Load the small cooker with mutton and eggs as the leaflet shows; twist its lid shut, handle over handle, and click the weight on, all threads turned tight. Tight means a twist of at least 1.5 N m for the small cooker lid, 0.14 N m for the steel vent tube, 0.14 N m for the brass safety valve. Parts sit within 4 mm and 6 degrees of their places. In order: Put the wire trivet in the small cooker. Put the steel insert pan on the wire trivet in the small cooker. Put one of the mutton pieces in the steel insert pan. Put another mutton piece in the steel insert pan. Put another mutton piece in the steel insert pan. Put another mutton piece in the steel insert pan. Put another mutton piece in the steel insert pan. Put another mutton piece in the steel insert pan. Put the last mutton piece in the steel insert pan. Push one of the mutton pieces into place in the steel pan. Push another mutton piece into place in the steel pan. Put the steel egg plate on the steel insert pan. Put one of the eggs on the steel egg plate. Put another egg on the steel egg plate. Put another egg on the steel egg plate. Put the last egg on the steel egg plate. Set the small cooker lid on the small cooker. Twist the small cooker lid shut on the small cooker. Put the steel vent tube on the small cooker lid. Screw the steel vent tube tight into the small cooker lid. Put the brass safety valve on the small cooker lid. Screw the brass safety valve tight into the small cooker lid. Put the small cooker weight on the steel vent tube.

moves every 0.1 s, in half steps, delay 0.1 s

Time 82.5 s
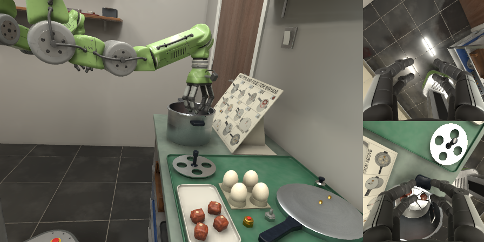C520 R524565462507599489414500449029t518478647i518523647m482522646r482478646e457523429 L372558585508598519591500459040t518528647i518472646m482472646r482528646e354524503

R498502456498558501500
R498504456500556500500
R498504456500556500500e502500486
R498504456500556500500
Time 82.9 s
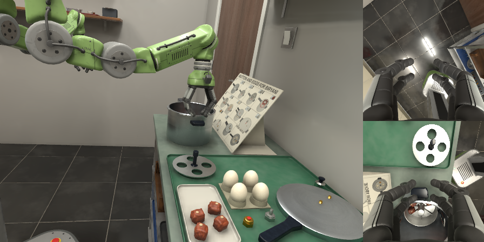C520 R524566453502599488401500488029t518478647i518523647m482522646r482478646e457523426 L373558586508598519591500459040t518528647i518472646m482472646r482528646e354524503

R496504457500558500500
R496506457500558500500
R499504458500556500500
R499506458500556500500
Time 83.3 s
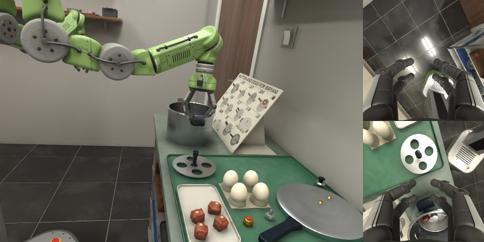C520 R523567445497599488404500528029t518478647i518523647m482522646r482478646e457525422 L372558585508598519591500459040t518528647i518472646m482472646r482528646e354524502

R498508456500556500500
R498508456500558500500
R496508457502558499500
R496508457502556499500
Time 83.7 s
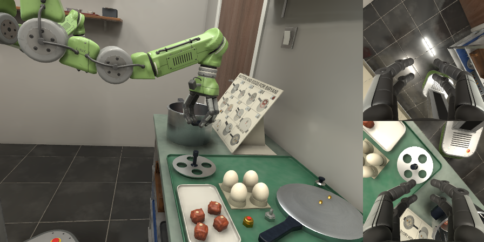C520 R523569436493599491423500564029t518478647i518523647m482522646r482478646e457527418 L373558585508598519591500459040t518528647i518472646m482472646r482528646e354524502

R496510457500556500500
R499510458500556500500
R499510458500556500500
R496510457500558500500
